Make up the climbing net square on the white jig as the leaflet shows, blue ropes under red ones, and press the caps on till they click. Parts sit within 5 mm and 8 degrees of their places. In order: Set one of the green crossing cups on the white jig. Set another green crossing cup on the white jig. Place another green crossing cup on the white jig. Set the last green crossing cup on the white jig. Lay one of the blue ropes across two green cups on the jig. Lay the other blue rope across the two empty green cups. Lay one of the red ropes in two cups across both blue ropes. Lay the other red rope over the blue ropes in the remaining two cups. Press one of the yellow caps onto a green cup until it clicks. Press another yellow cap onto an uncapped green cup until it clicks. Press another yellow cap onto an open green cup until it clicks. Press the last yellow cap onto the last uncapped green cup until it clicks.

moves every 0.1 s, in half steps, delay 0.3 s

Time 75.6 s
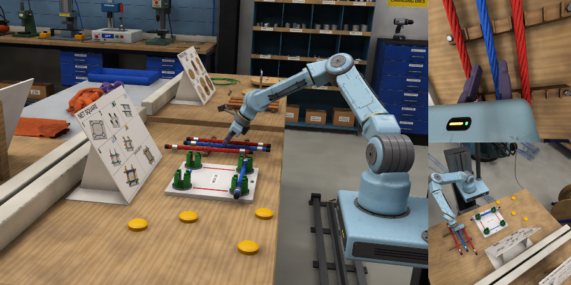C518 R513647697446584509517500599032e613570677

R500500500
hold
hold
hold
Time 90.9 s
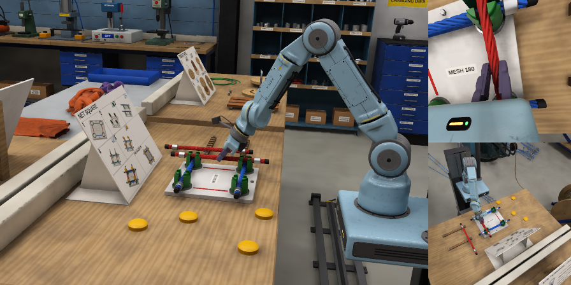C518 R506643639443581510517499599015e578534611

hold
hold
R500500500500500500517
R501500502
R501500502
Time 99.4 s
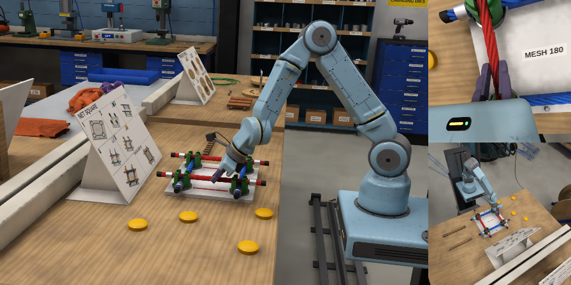C518 R501643593441580510516499599015e575536610

R501500502499500498540
R499500503501500497540
R500496504502500499540
R502482504500500500529
R504468503
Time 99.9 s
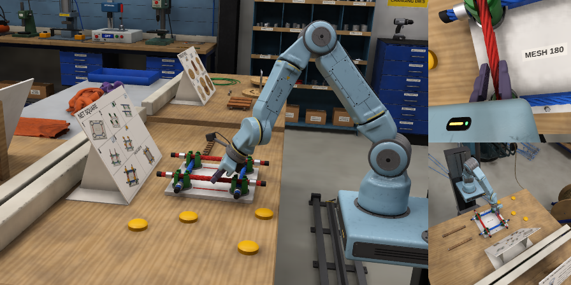C518 R501643593441580510516499599023e575536610

R506460486500498500500
R513464463500496500500
R524476431499492498500
R532490409501486497500
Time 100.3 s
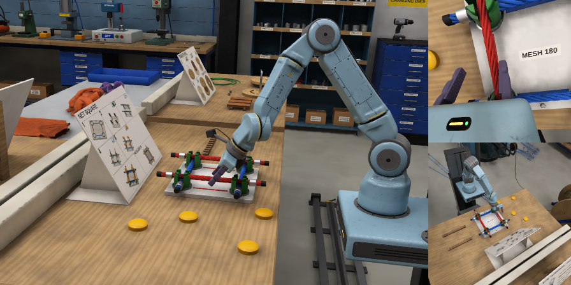C518 R501639594442581510516499599064e578533608

R533500398501482497500
R534504395499480498500e495500471
R533508398499480498500e491504473
R535510397499480498500e488506466
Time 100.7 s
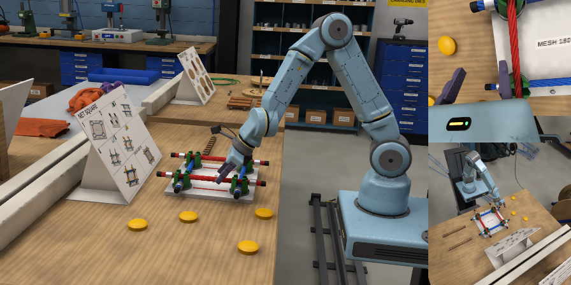C518 R506634580442581506509499600064e582529599

R534512395499480498500e484508463
R534512395499480498500e481510460
R534514395501480497500e480514459
R533516398500482496500
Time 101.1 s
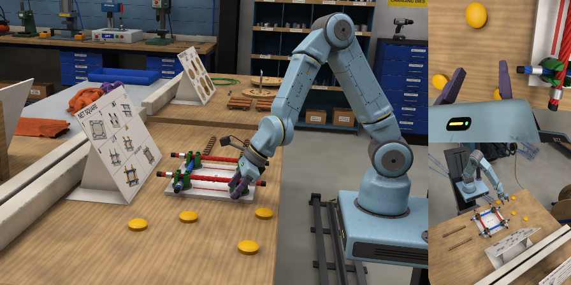C518 R513635557443582498494499600064e581529592

R532516405498484496500
R529516413499486498500
R521512439
R512506465
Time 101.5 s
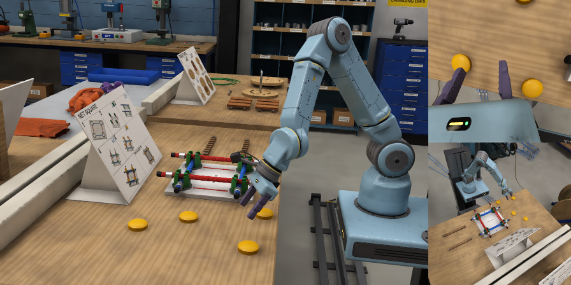C518 R521638534445583490480499598064e577532583

R505500487498498501500
R500500496
R498502501500500500500
hold
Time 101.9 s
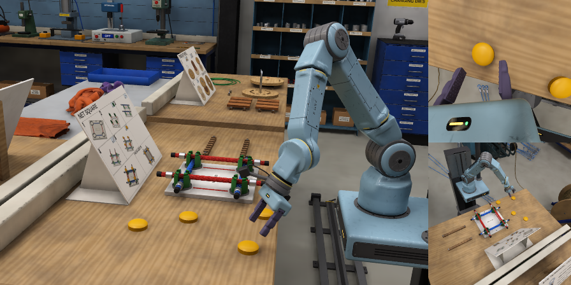C518 R525641520447584486474499597064e574535575

hold
hold
R493514495
R486530489
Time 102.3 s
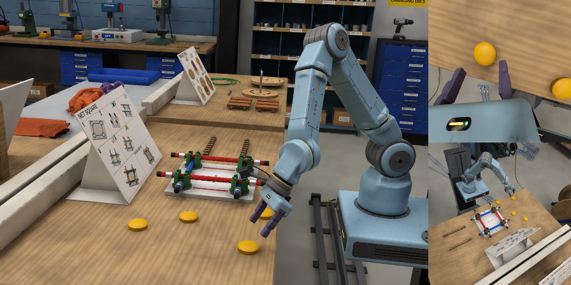C518 R525641520447583485473500596064e574535575

R477546484
R474550484e450546489
R481540487
R488524493
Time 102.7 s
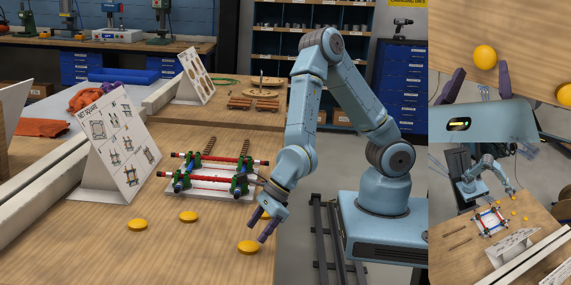C518 R523646518447583486473500596064e570538573

R496508497
R499502498
hold
hold
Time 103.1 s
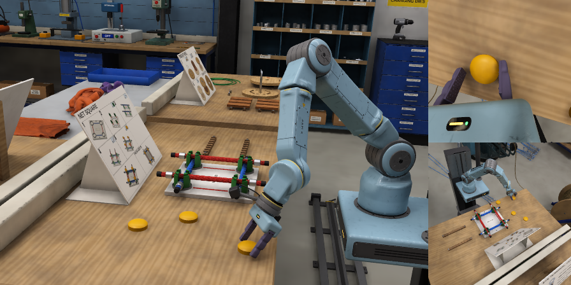C518 R519653516447583486473500596064e562546571

hold
R500500500500500500478
hold
hold
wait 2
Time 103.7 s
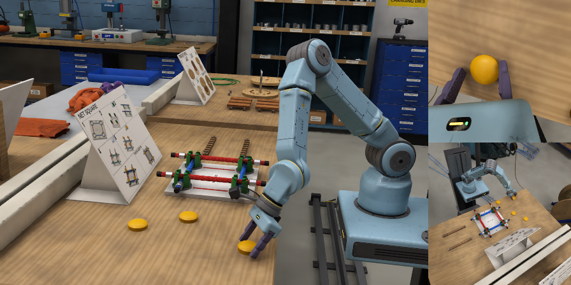C518 R519653516447583486473500596064e562546571

hold
R501492502
R500476504
R503462525
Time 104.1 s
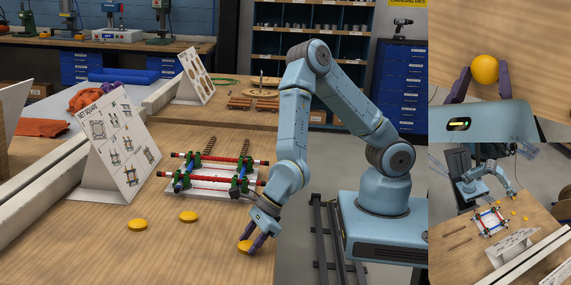C518 R519653516447583486473500596050e562546571

R505456556
R506456581
R508460594e547454566
R508464600
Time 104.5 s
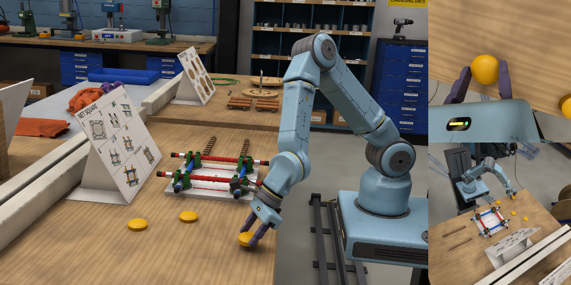C518 R520647520447583485473500596050e566542573

R509468602
R509470602
R508472605
R508476605
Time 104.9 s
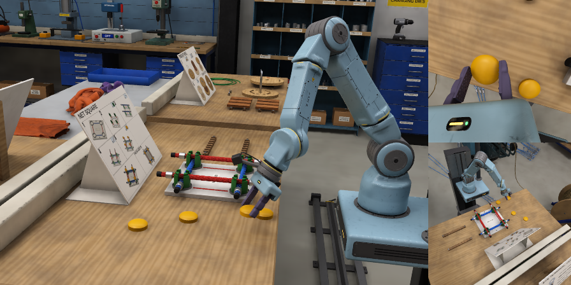C518 R522638541447583485473500596050e577532586

R508478605
R509482607
R510484604
R509490602
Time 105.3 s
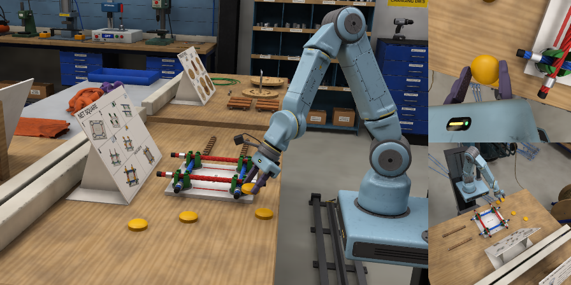C518 R524632563447583485473500596050e589525597

R508494599
R505498580
R504502549
R502502523
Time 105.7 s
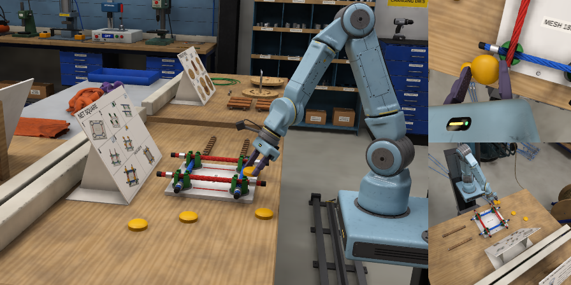C518 R526629586447583486473499596050e600522608

hold
hold
hold
hold
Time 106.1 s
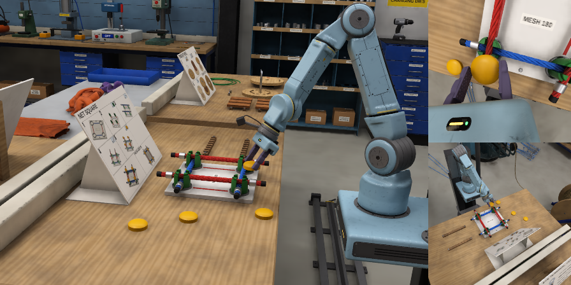C518 R527629596447583486473499596050e603523616

hold
R490506498
R478510495
R472514493
R476514492
